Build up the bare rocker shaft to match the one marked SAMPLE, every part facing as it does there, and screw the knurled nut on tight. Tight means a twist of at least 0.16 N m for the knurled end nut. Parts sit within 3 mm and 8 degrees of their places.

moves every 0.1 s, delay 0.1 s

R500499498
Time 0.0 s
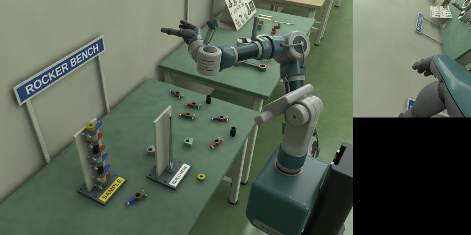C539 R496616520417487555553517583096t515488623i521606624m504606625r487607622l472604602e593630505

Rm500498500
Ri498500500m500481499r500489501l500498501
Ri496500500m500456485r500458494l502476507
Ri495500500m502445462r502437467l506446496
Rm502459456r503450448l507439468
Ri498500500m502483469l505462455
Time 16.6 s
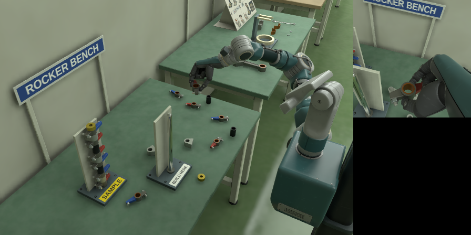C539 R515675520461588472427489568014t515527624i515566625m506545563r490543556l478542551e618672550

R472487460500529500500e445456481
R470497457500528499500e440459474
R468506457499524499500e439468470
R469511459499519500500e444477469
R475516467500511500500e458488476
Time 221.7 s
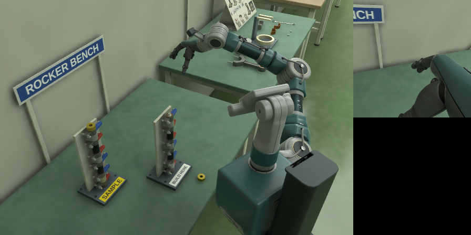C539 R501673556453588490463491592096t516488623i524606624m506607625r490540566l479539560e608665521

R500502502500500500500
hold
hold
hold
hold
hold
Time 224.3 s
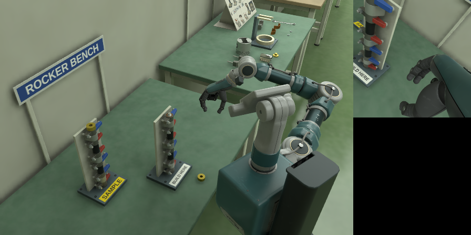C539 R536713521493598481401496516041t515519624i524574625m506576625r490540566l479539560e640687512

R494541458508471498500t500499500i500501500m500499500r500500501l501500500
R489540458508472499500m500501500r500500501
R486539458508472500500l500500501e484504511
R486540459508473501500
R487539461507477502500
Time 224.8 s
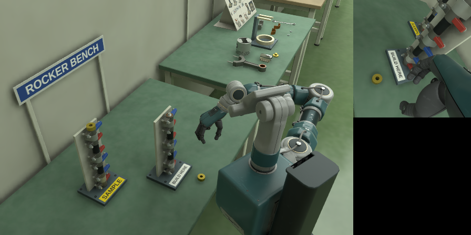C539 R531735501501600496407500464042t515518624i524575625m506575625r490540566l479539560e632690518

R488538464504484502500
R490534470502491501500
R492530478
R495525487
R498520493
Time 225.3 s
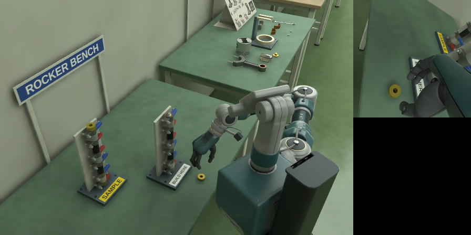C539 R526752488500600500414500450042t515518624i524575625m506575625r490540566l478539560e623697522

R499511497
hold
hold
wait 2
R498508498
R497516497
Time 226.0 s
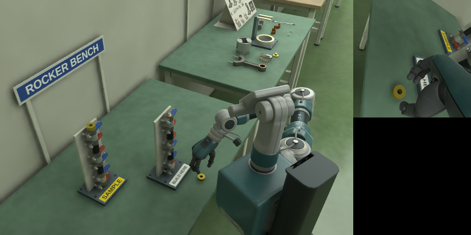C539 R525756487500600500413500450042t515518624i524575625m506575625r490540566l478539560e623699522

R496522496
R497522497e495507501
R498519498
R499514498
R500507498
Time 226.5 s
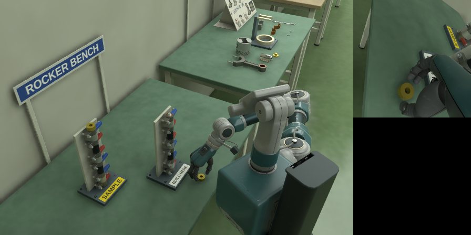C539 R524766486500600500414500450042t515518624i524575625m506575625r490540566l478539560e620702523

R500502499
hold
Rt500504500i500497500m500498500
Rt500509500i500492500m500492500
Rt500513500i500488500m500488500
Rt500511500i500488500m500488500
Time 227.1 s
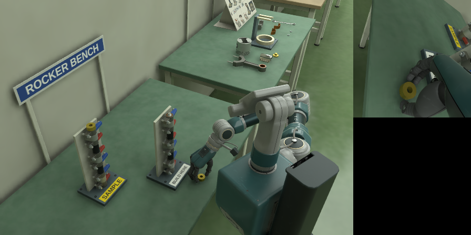C539 R524767486500600500414500450031t515524624i524570625m506570625r490540566l478539560e620703523

Rt500501499i500499499m500500499
Rt501509497i499497498m500499498r500500498l500500498
Rt502518494i498494497m500496497r500500497l501500497
Rt502519494i499492497m500493497
Rt502518495i499489497m499491497r500500497l501501497
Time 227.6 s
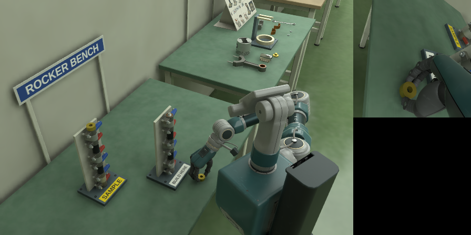C539 R524767486500600500414500450025t515528624i524568625m506567625r490540564l479539557e620703523

Rt501514497i499490498m499493498r500500497
Rt501511498i499492499m500494499l500500498
Rt501512497m500495499r500500497l500500498
Rl500500498
Rr500501497l500501498
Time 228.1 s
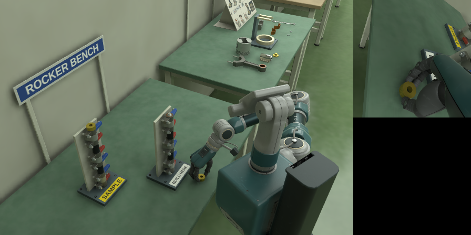C539 R524767486500600500414500450025t515527624i524567626m506566625r491540560l479540554e620703523

hold
R499500498
Rr499501499l500501499
hold
hold
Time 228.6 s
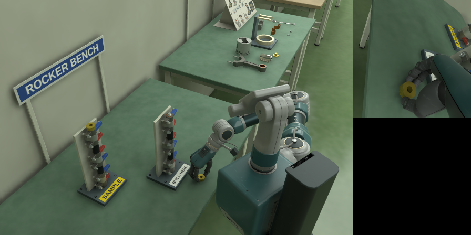C539 R524767486500600500414500450025t515527624i524567626m506566625r490542557l478542552e620703523

R500490499r500501499l500500499
R500480499
R501469498
R502461497501499500500t501513497i498491498r500501499
R503453497501495500500t502515496i498490497m500494498
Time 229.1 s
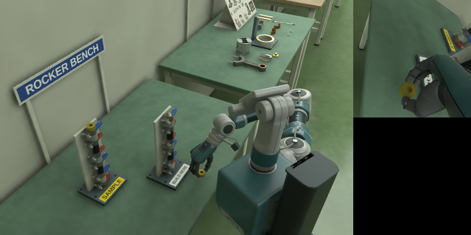C539 R524755486500600500414500449025t515527624i524567626m506566625r490543556l478542551e621698523

R504448497500490500500t502517495i498489497m500493497
R505446496500486500500t502518495
R506445495500484500500e497476500
R505445495500483500500
R503445496500482499500
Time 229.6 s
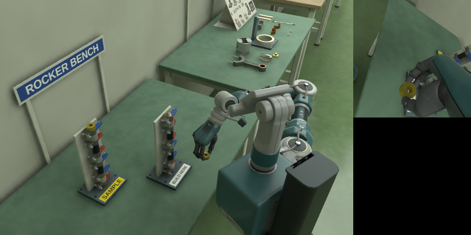C539 R527727484499600501428500431024t515527624i523567626m506566625r490543556l478542551e620687523

R498445498500482499500
R491445500500483499500
R483448502500483500500e464478505
R476451504500482500500e458478504
R470455506500482500500e449478501
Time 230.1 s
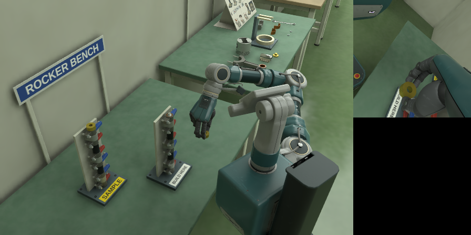C539 R521699486499600500454500411024t515527624i523567626m506566625r490543556l478542551e604677525

R465459508500483499500e445480498
R460463510500484500500e442482494
R459467510500484500500e442483490
R461474509500488500500e449485487
R465481508501493500500
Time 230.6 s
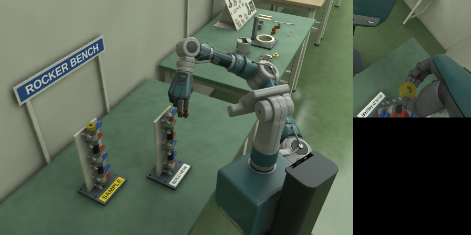C539 R501681491499600499480499402024t515527624i523567626m506566625r490543556l478542551e575667521

R472491507
R479500505
R488509503
R495513501
R499509499
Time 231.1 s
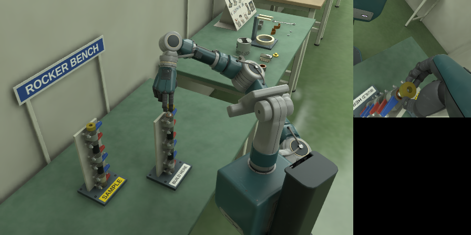C539 R492682494500600500483500402024t515527624i523567626m506566625r490543556l478542551e565667519

R500503498
hold
hold
R498501498499499497500
R497503498498499494500
R497504498
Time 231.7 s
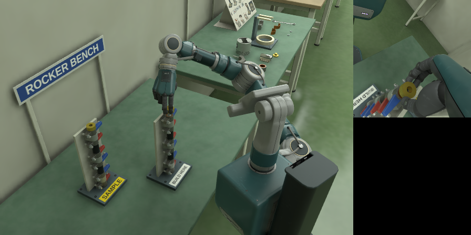C539 R492683494502600499483499401024t515527624i523567626m506566625r490543556l478542551e563668518

R499504499
R501504499
R500503499
R499502498
R499502498500504500500
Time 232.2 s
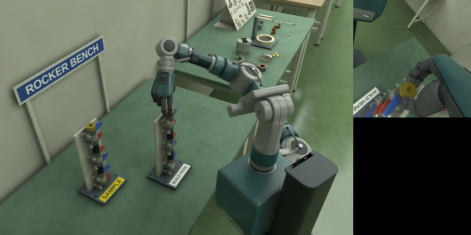C539 R491685494505600498483499401024t515527624i523567626m506566625r490543556l478542551e563669518

R501501498500521499500e521496506
R502500499500539499500
R502500499500551500500t501518494i498489496m501495498
R502500499500556500500e553484504
R502500498500558500500
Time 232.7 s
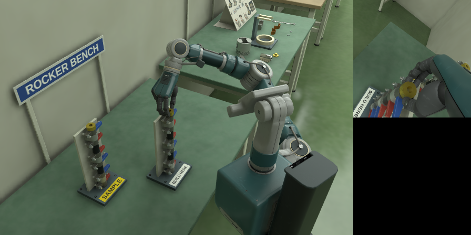C539 R491686494504600496432500427024t513528624i523567625m506567624r490543556l478542551e582665522

R502500498500557500500t504517495m500493498
R502501497500555500500e532466484
R502501497501554500500
R502501497501553500500t506517495i499488497
R501502497500553500500e497456469
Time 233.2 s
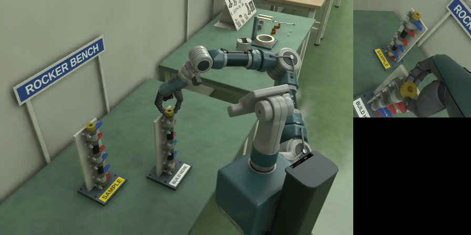C539 R492686494498600495402499517024t512529623i523568625m507568625r490543556l478542551e596646513

R501502497500554499500
R501502496501557498500
R500503496501559498500e463461454
R500502497501559499500
R500502497501557499500e452485467
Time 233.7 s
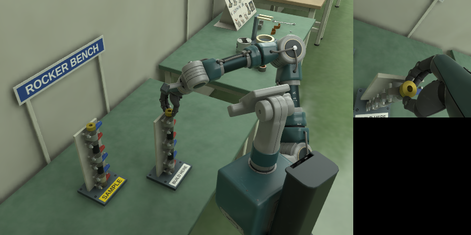C539 R492685493494600498462500592024t514529623i525568625m507567625r490543556l478542551e582626492

R499502497501553499500
R499502497501540498500
R499502498501520499500
R500502498500506499500t505517495i497487496
hold
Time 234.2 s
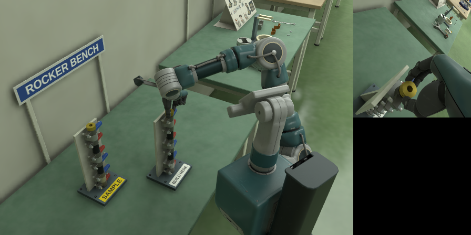C539 R492685493494600503527499596024t514528624i524567625m507567624r490543556l478542551e568624483

hold
Rt501509498i499494498m500497499
Rt499500500i501500500m500501500
Rt499499500i501501500
Rt499499500i500501500m500502500
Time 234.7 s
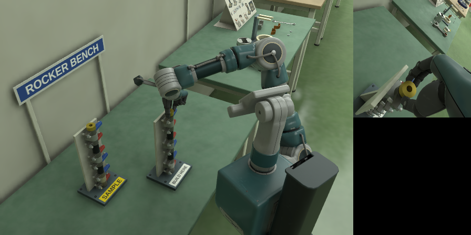C539 R492686493495600502527499596027t516526624i525569625m507567624r490543556l478542551e568624483

Rt499499500i500502500m500502500
Rt500498500i500503500m500503500
Rt500498500
Rt500497500m500502500r500499502l500499501
Ri499500500r500497503l501497503
Rt500498500m500501500r500498506l501498505
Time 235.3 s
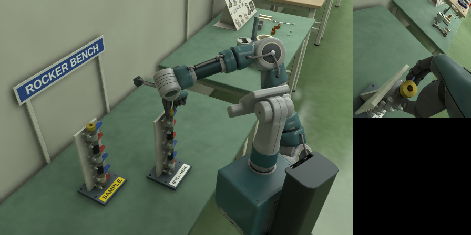C539 R492686493495600502527499596033t515523624i524572625m507571625r490542557l478540552e568624483

R499499500500490499500r500499504
R498498501499472496500l500500502
R499498502498457495500r500500502l500501503
R500499501499449497500e536514533
R500500499500447500500m500501500r500500502l500500503
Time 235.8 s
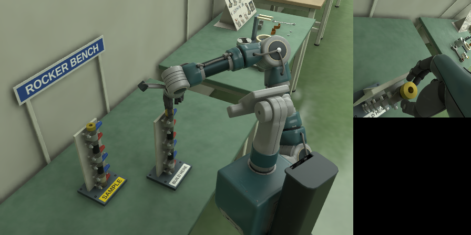C539 R492686494501600499474501596034t515522624i524572625m507572625r490540563l478540557e578628494

R500500498500446501500t500499500r500500502e538527538
R500500498500446501500r500500502
R499500498500446501500r500500502l501500501
R499500499499446501500e518542533
R499500499499446501500
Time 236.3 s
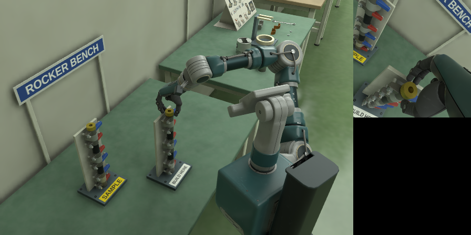C539 R492686494501600500405501532036t515521624i524572625m507572625r490540565l479539560e593645512

R499499498499446501500
R498499498500446501500e485540521
R498499498500445500500
R499500498500445500500e466530510
R499500498499447500500m500501500
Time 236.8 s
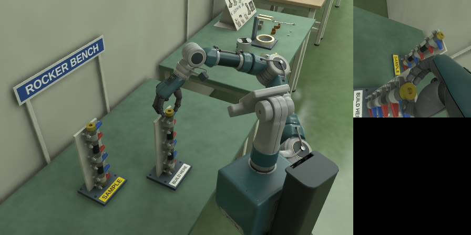C539 R491686494500600501421501439036t515521624i524572625m507572625r490540566l479539560e584664522

R500500498499451500500t501505500i500498500m500498500l500500499e459516499
R500500497500463500500t500501500m500499500l500499500
R500500497500482500500t500506500i500493500m500493500
Rt500499500i500489500m500489500
Rm500489500
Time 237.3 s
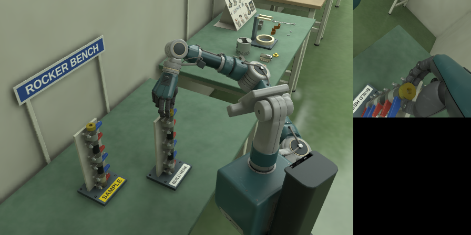C539 R491686494499600500461499408028t515523624i524566626m507566625r490540566l479539560e571669521

Rt500506499i500500499m500502500l500501499
Rt501516497i499499498m499501498r500500497l501501498
Rt502520495i499498498m499500498l501500497
Ri499495498m499496498r500500497l501500497
R499499497500511500500t501516496i499492498m500494498r500500497
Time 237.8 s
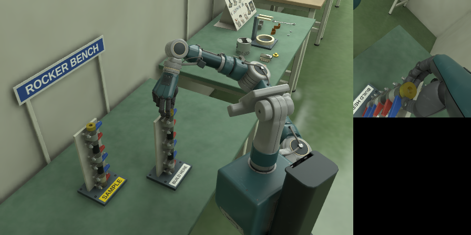C539 R491686494500600500461500408025t515527624i524567625m506567624r490540563l479539557e571669521

R499499497500531499500i499491498r500500497l500500498
R500499497501548499500r500500497l500500498e541484502
R500500498501556500500t502519495i498490497m500493498r500500497l500500498
R500500498500558500500l500501498e540469490
R500500498500556500500t504519495r500501498l500501498
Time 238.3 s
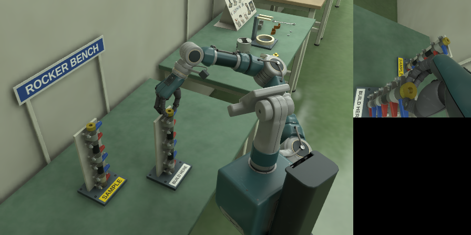C539 R492686494501600500407501464024t513527624i524565625m506565624r490540559l479540554e589659520

R500500498500555500500
R500500498500554500500e507458475
R500500498501555500500t506519495r499501499l500501499
R500500498501557499500
R500500498501559499500e472458460
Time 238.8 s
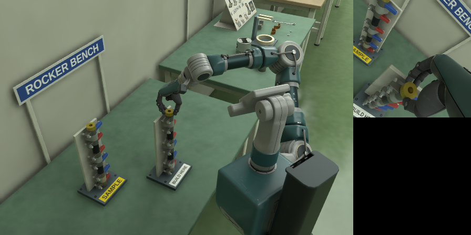C539 R492686494500600499419501559024t514527624i524566625m506566624r490542557l478541552e590638507

R500501498501560499500t505518495i498489497r500501499l500501499
R500500498501561499500e456470455
R500500499501561498500
R500500498501560498500
R500500498501556499500e454497469
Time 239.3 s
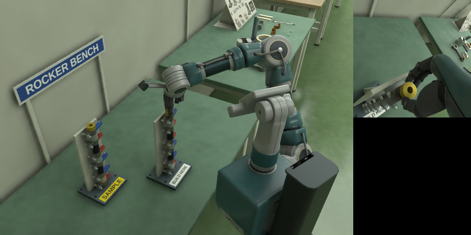C539 R492686494499600499514501599024t515527624i524566625m506565624r490542556l478542551e569625486

R500500498501548499500t503513497i499492498m500495498
R500500498500529499500t501504499i500498499m500499499
Rt500499500i500501500m500501500
Rt501499500i500501500m500501500
R500500498500500499500t501498500i500502500m500502500
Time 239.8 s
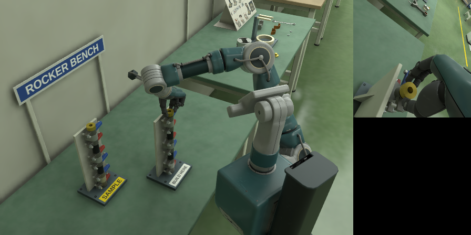C539 R492686493499600500556500583027t514525624i524567625m506567624r490542556l478542551e559625480

Rt501498500i500503500m500503500
Rm500502500
Rt500499500
Rm500501500r500498503l500500503
Rm500502501r500498506l501498505
Ri499501500l501497506
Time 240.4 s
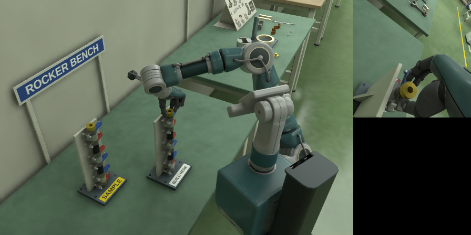C539 R492686493500600500556500583032t515523624i524570625m506570624r490541558l478542552e559625480

Rl500499503
Rr500500502l500500502
R500500499500495500500t500498500i500501500m500501500r500500502l500500502
R501500500500478500500r500500502e517496507
R502500501500460501500m500501500r500500502
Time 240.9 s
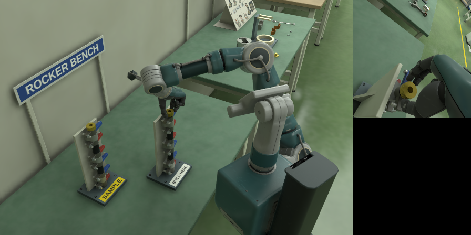C539 R491686493500600500550500586034t515522624i523571625m506571625r490540563l478540558e561625481

R502499500500449501500r500500502l501500501
R501499499500444501500e545508533
R500499499500442501500
R499499499500442501500e544524541
R499500499500442501500
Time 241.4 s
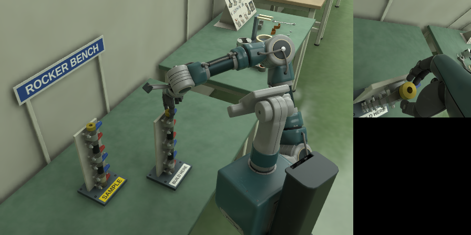C539 R492686494500600500458500591036t515521624i523572625m506572625r490540566l479540559e584630498

R499500498500442501500e532539540
R499500498499443501500
R499500498499445501500
R499500499499446501500e502543528
R498500499500447500500
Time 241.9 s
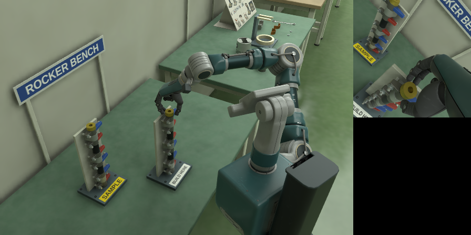C539 R492686494500600500401500512036t515521624i523572625m506572625r490540566l479540559e593652516

R498499498499445500500
R499500498499443500500t500501500i500499500m500498500e468535514
R499500499499445501500t500502500i500499500m500499500
R500500498499450501500t501508499i500497500m500496499r500500499l500500499
R500500497499466500500t500503500m500497500r500500501l500499500e471512499
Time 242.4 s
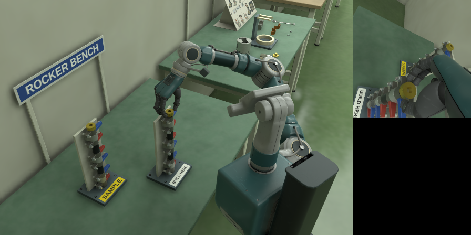C539 R491686494499600500435500424033t515522624i523571625m506571625r490540566l479540559e577668522

Rt500507500i500493500m500492500
R500500498501497499500t499499500m500496500r500500501
R500500498t500506499i500499500m500499499r500500499l500500499
Rt501513497i499497499m500497498r500500497l501500497
R500500499500502500500t501517495i499496498m500496497
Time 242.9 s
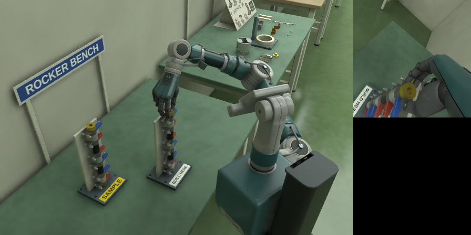C539 R491686494500600500453500412027t516525624i524567625m506566625r490540566l479539559e574668522

R500500498500517500500i499495498m500495498r500500497l501501497
R500500498500537500500t501517496i499491498m500492498r500500497l501500497e532490502
R500500498500551500500t502518495m500492498r500500497l500500498
R500500498500555500500i499491498m500491497r500500497l500500498e539472492
R499500498500556499500t503518495r500500497l500500498
